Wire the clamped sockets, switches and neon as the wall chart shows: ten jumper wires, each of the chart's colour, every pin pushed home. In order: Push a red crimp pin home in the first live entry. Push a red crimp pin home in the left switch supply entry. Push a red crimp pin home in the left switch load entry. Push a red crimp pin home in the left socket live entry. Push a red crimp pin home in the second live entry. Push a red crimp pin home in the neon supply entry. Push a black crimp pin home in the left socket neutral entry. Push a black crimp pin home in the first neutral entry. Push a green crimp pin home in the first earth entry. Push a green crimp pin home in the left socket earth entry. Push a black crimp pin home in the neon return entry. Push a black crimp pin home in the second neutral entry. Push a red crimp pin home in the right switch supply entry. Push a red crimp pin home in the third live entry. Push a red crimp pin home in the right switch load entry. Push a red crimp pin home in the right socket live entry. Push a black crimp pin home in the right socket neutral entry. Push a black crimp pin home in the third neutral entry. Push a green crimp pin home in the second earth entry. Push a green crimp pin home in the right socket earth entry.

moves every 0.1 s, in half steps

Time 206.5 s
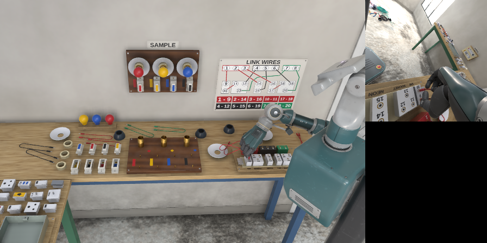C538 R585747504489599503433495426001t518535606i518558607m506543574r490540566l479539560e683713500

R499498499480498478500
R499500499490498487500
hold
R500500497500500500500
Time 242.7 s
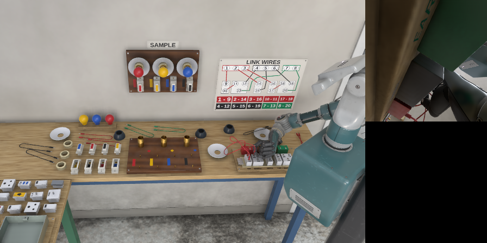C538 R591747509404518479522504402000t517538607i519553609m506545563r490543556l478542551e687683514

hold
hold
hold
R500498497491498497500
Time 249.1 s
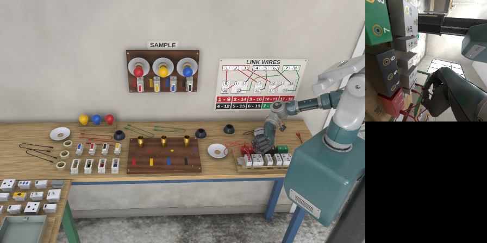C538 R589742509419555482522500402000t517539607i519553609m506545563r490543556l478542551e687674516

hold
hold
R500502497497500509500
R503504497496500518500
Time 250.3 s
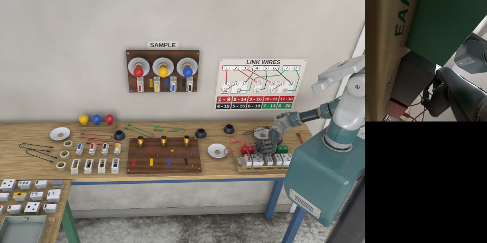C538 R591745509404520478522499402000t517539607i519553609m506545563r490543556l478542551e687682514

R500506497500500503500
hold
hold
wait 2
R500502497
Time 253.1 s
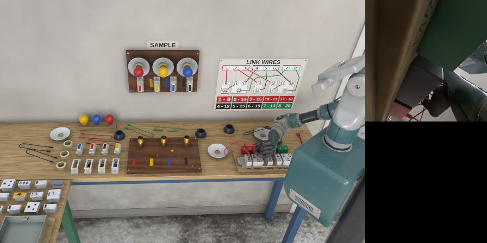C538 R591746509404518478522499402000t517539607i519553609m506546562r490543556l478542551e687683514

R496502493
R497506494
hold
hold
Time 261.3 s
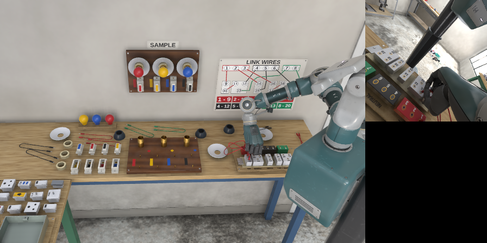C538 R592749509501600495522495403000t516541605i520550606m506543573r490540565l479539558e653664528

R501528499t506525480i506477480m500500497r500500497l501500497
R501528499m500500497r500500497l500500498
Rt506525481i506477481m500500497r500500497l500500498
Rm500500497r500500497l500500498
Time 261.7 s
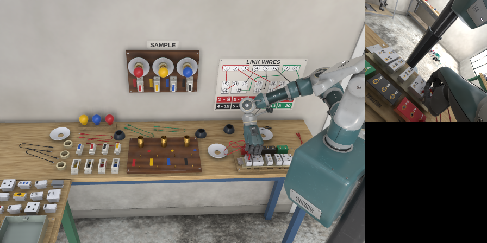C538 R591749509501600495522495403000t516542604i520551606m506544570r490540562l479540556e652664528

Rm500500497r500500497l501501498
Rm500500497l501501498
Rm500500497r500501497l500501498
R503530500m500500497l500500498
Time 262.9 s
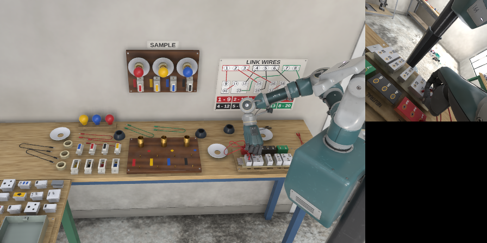C538 R591749509501600495522495403000t516542604i520552605m507545563r490543556l478542550e652664528

Rt506524482
R500534500
R499534499t506524483
R499534496
R500534494
R503534494
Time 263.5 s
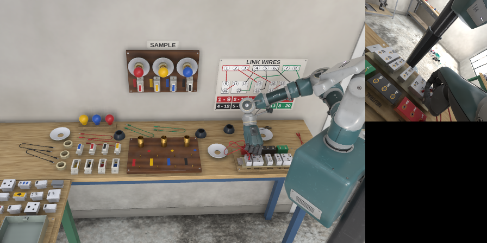C538 R591749509501600495522495403000t516542604i520552605m507545563r490543556l478542550e652664528

R504534496
R506534497
R506534500
hold
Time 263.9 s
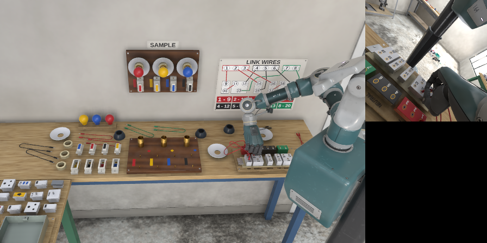C538 R592749509500600495522495403000t516542604i520552605m507545563r490543556l478542550e653664528

R503534500
R501534499
hold
hold
R504536499
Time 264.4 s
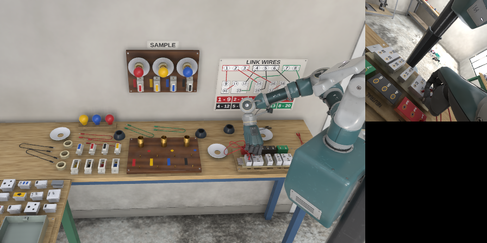C538 R592749509501600495522495403000t516542603i520552605m507545563r490543556l478542550e652664528

R510536499
hold
hold
hold
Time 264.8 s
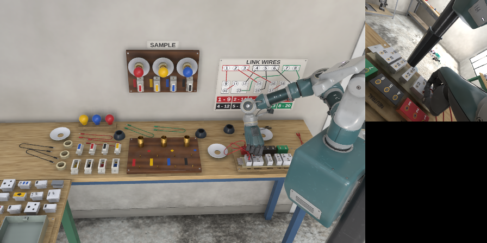C538 R593750509501600495522495403000t516543603i520551605m507545562r490543556l478542550e653665527

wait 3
R500530497
R500532497
hold
hold
R500516497
R500502497
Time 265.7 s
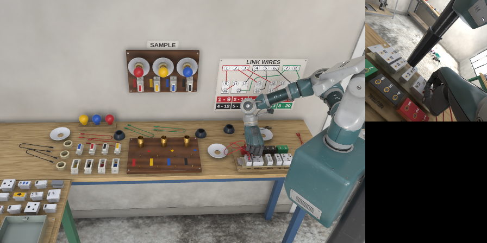C538 R593750509501600495522495403000t516543604i519551606m507545563r490543556l478542550e653665527

R497496497
R493492496t506524482
R494492494t506524481
Rt506525480i506476479
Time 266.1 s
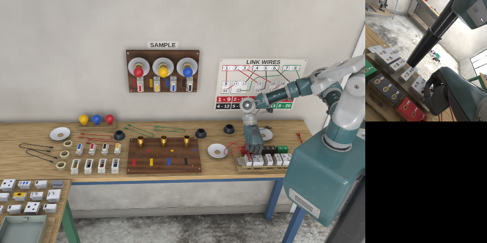C538 R592749510501600495522495403000t516542606i519550608m507545562r490543556l478542550e653664528

Ri506476477
Rt506526479
hold
Ri506476477
Rt505518486i504483485m500499503r500499502l500499501
Rt503503496i501498495m500498507r500499504l501499503
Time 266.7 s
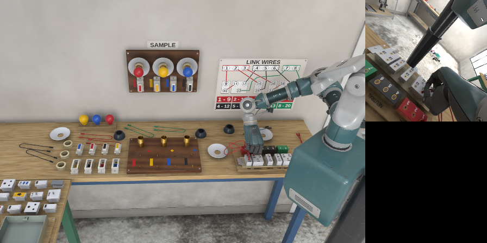C538 R592749510501600495522495403000t516543606i520550608m507544564r490542557l478541551e653664528

Rt502492500i499510499m500499507r500498508l501498507
Rt501490501i498512500m500500507r500499505l500499505
Rt501491502i498511501m499501508l500499503
Ri498508501m499501508r500500502l500500502
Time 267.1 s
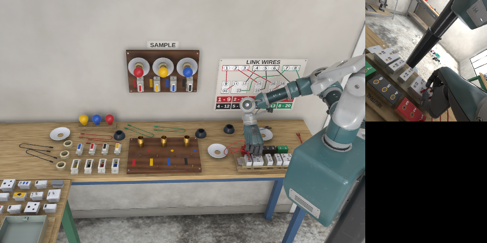C538 R592748509501600495522495403004t517534606i518561607m506543572r490541563l478540557e653664528

Ri500501500
R501498499i500498500r500500502l500500502
R506478503500494500500r500500502
R513458507500484500500i500498500
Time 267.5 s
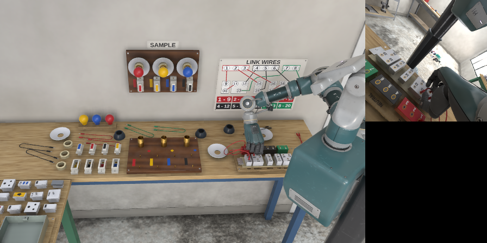C538 R593745510501600495525495403006t518532606i518562608m506544577r490540566l478539559e654663527

R527448515500470500500m500500499e507468499
R540450525501458499500m500500498
R548458534500448497500
R551466536501442496500m500500498
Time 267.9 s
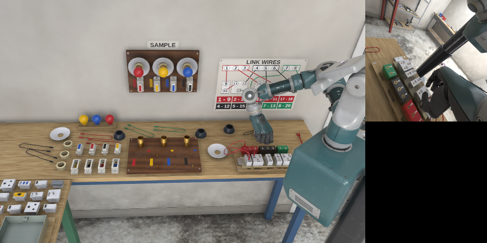C538 R601736516503600496555495416005t518532606i518562608m506544575r490540566l478539559e656657527

R555474538501438496500
R555480538503438497500
R555486538503438497500
R555488538503438497500
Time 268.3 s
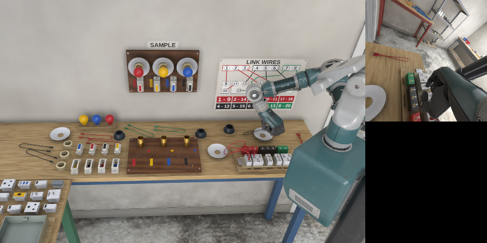C538 R613732525506600499586495448005t518532606i518561608m506544574r490540566l478539559e660654526

R557492539503438497500e530486493
R557494539503438497500e538486490
R555496538503438497500e549492487
R554498539504438499500e552496484
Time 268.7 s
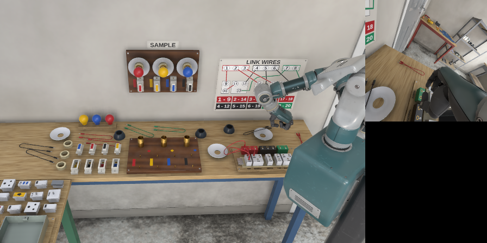C538 R625731535506600503599494491005t518532606i518561608m506544574r490540566l478539559e668652524

R555500541504438499500
R554504539503438500500
R554506539503438500500
R554508539504438501500e589532456
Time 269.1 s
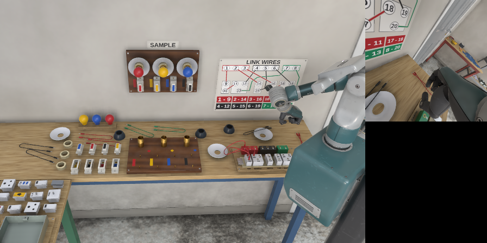C538 R637732544504600506593494535005t518532606i518561608m506544574r490540566l478539559e683652519

R554514539506438500500e603550444
R555518541506438500500e601556434
R557524542504440501500e594544424
R555530543504440501500
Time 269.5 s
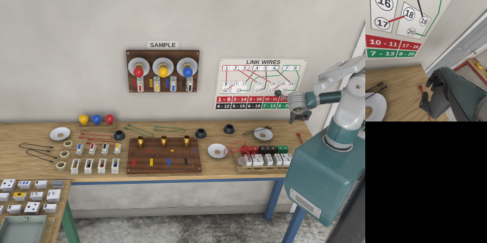C538 R648736553499600509569494572005t518532606i518561608m506544574r490540566l478539559e703662506

R554540542504438501500
R555550541504438501500
R548554536504446501500e543508445
R540550531503454503500
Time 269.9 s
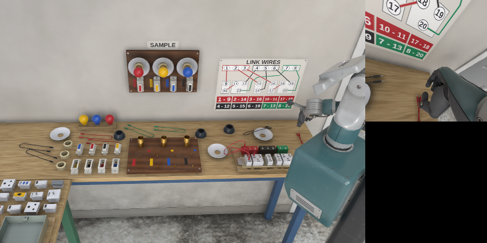C538 R659747562495599509534493594005t518532606i518561608m506544574r490540566l478539559e715666491

R528542522501466501500
R520532514501478501500
R510518504
hold
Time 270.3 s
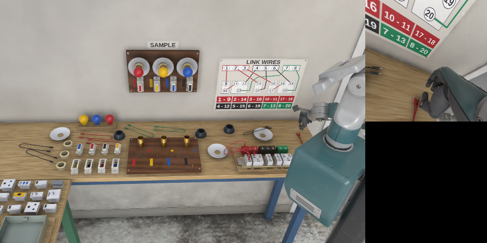C538 R662752565494599508521493598005t518532606i518561608m506544574r490540566l478539559e717666489

hold
R499498499
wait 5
R497498497
hold
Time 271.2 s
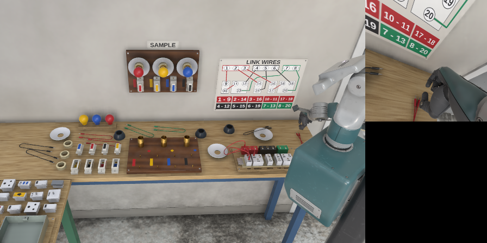C538 R662752565493599508522493597005t518532606i518561608m506544574r490540566l478539559e717666489

hold
R499500499
hold
Rt500502500i500497500
R501510499500510500500t500502499i500498499
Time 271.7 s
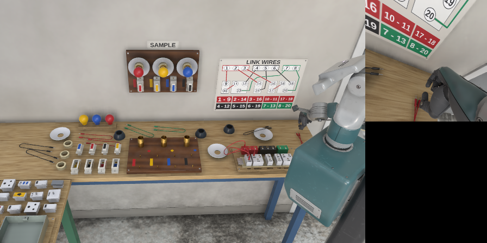C538 R662752565493599508521493597005t518533606i518561608m506544574r490540566l478539559e717666489

R504526501500520500500t501511495i502490495m500500498r500500498l501500499
R504540504500528500500t500503500i501497500m500500501r500499500l501500501
R503546503500532500500t500506497i501493497m500500499r500500499l501500500
R501542501500524500500t499495503i499502503m500500501r500500501l500500501
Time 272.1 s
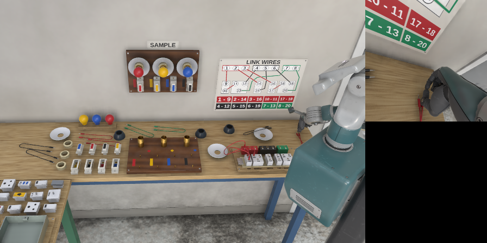C538 R663760566495599510539493592000t518539604i519555606m506544573r490540565l479539559e711666497

R500532500500514500500t500499500i500498500
R500520497500508500500t501509495i502491495m500500498r500501498l500500498
R501512496t500499501i500502501m500500501r500500501l500499500
Rt500497503r500500501
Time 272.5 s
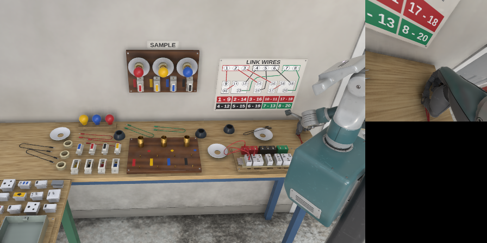C538 R663765566495599510546493589000t518540604i519552605m506543572r490541565l479539558e707666502

Rt500496504i499505503l500500501
Rt499496504
hold
Rt499495503
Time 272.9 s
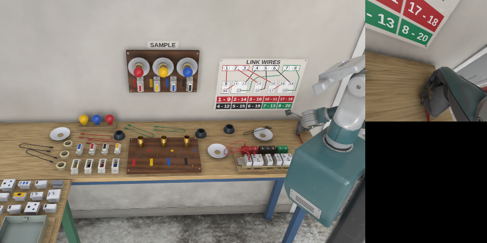C538 R663765566495599510546494589000t518539605i519557608m506544574r490540566l479539559e707666502

R507504493
R515502490t498495503
R525502486
R534504483
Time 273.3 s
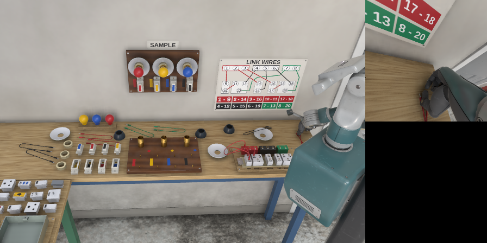C538 R665765566495599510546494589000t518536607i519557608m506544574r490540566l479539559e709666499

R534504483
R525500486t498497502
R514494491
R504484496
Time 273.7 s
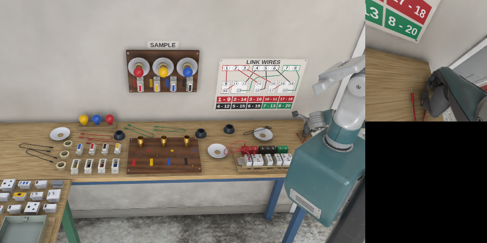C538 R671764564495599510546493589000t517535607i519557608m506544574r490540566l479539559e712666495

R497472497
R496462499t501502499e513494487
R499460499t501503498e513492487
R499466496
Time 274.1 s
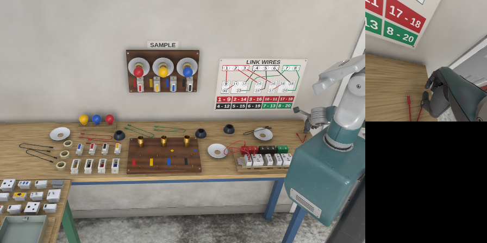C538 R670758564495599510546493589000t517535607i519557608m506544574r490540566l479539559e715665492

R500474497
R500482497
R499490499
hold
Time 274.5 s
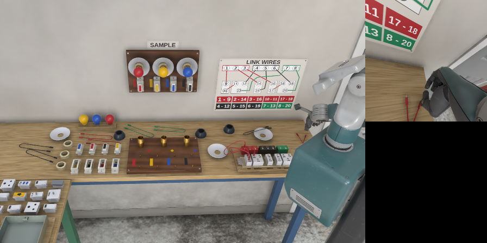C538 R670754563495599510546493589000t517537606i519557608m506544574r490540566l479539559e716664490

hold
hold
hold
hold
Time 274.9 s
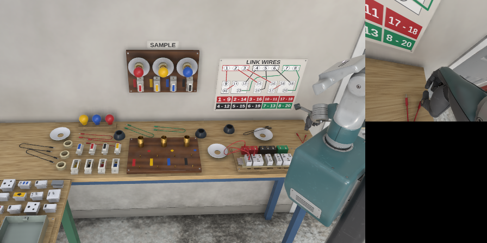C538 R670754564495599510546493589000t517537606i519557608m506544574r490540566l479539559e716664490

hold
R499476496501502499500t500494500i499506500
R497454494500506497500
R494446492496516493500
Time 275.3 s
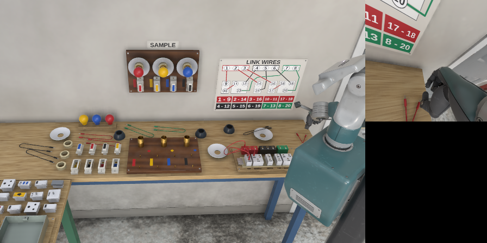C538 R670749563496599510547493588005t517533606i518561608m506544574r490540566l479539559e717664488

R490452487493530487500
R482468485489542483500t501500500
R480486483487548482500
R480496483484552482500
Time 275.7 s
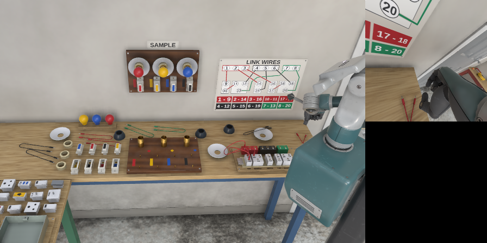C538 R668743560508600502568492572007t518531606i518563608m506544574r490540566l479539559e711664497

R480500480481554482500
R480506480480554483500
R483516480479552485500
R486532483482546487500
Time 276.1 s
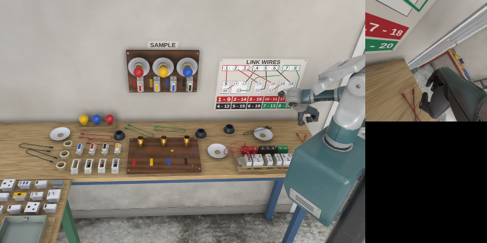C538 R664744556518597484590491543007t518531606i518563608m506544574r490540566l479539559e697666511

R487542487486536492500
R493544490490524496500
R496536493494512497500
R499520496
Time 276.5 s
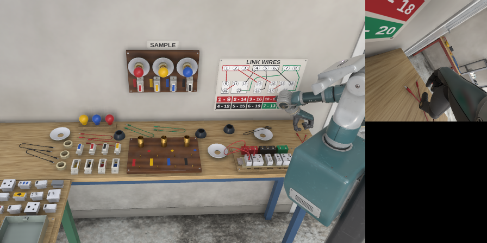C538 R663752554518595473596490526007t518531606i518563608m506544574r490540566l479539559e688669516

hold
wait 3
R500498497
hold
hold
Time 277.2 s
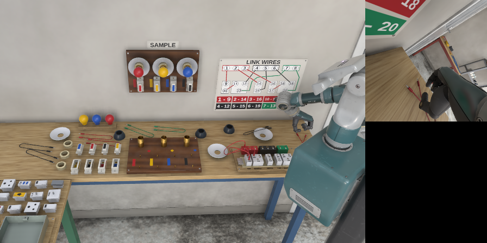C538 R662754554518594472596489526007t518531606i518563608m506544574r490540566l479539559e687669516

R499502499510498504500
R496510501521498507500e511494494
R497516503533496510500
R494522506540494511500
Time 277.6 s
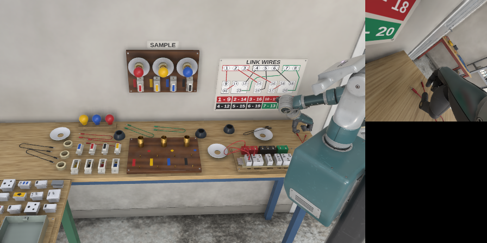C538 R662756556513599490596490526007t518531606i518563608m506544574r490540566l479539559e690669515

R494528506543494511500
R493530504541494510500
R494528503531494508500
R497524500521496507500
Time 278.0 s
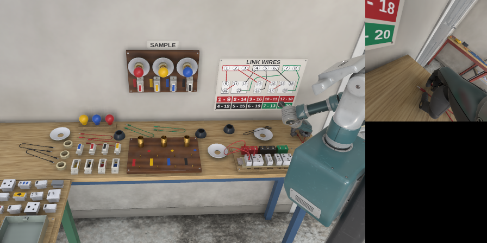C538 R660763558506599515596489528007t518531606i518563608m506544574r490540566l479539559e693670513

R500518500513498504500
R499512499
R499506499
hold
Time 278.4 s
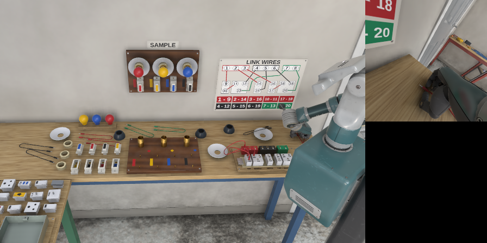C538 R660765558505598520596490528005t518533605i518563608m506544574r490540566l479539559e693671513

Rt500498502
Rt500497502
Rt500501502i500497500
R501500499t500503502i501495500
R503498497i501495500
Rt500503501i500495500
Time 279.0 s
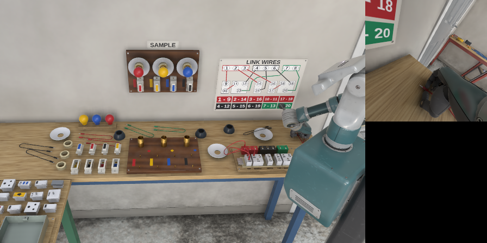C538 R660765558505598519596490528001t517535606i519558608m506543574r490540566l479539559e693671513

Ri500495500
Rt500502500i501495500
Rt500502500i501495499
Rt500499500i500499499
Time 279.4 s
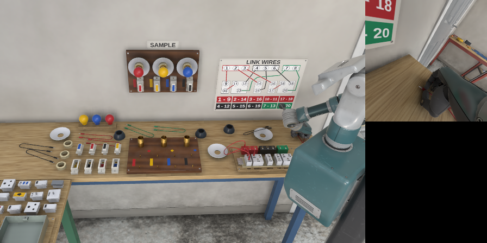C538 R660765558505598519596490528000t518537606i519554609m506543574r490540566l479539559e693671513

Rt501508495i502491494m500500499r500500498l500500499
Rt502517488i503483487m500500497r500500497l501500497
Rt502516490i503485489r500500497
R499494499t503517490i502484489m500500497r500500497l501500497
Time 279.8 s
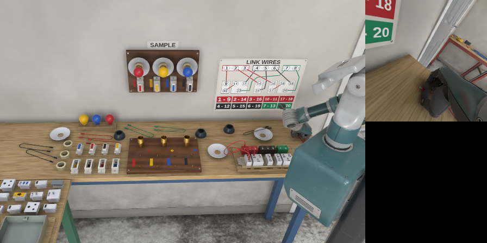C538 R660765558505598519596490528000t517538605i520552607m506543572r490540564l479539557e693671513

R499488499t502516491m500500497r500500497
R500478497t502512493i503487492m500500497r500500497l500500498
R500472497t502513493m500500497r500500497l500501498
R500470497m500500497l500501498
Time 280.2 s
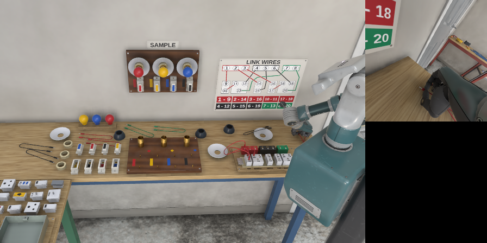C538 R660761558505598519596490528000t518537606i519552608m506544568r490540560l479539554e695670512

R500474497m500500497r500501497l500501498
R499484496
Rm500500497l500501498
Rm500501498r499501499
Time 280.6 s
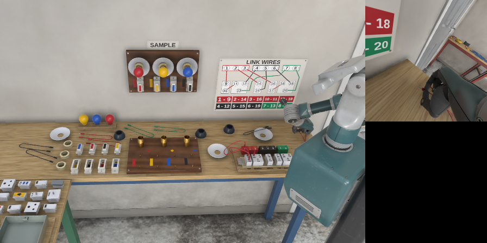C538 R660758558505598519596490528000t518537606i519552608m506544565r490541557l479541552e696669511

hold
hold
Rm500501499r500501499l500501500
hold
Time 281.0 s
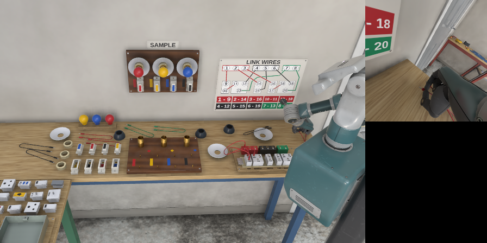C538 R660758558505598519596490528000t518537606i519552608m506545563r490542557l478541551e696669511

hold
hold
hold
hold
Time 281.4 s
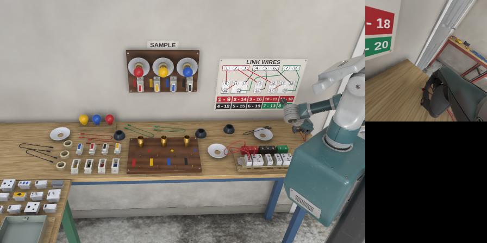C538 R660758558505598519596490528000t518537606i519552608m506545563r490542556l478542551e696669511

hold
hold
hold
hold
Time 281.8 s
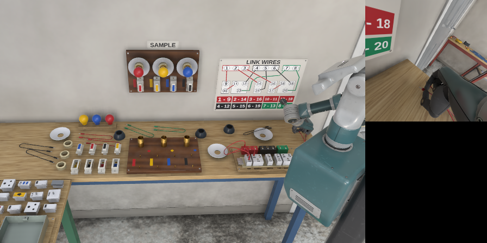C538 R660758558505598519596490528000t518537606i519552608m506545563r490542556l478542551e696669511

hold
hold
hold
hold
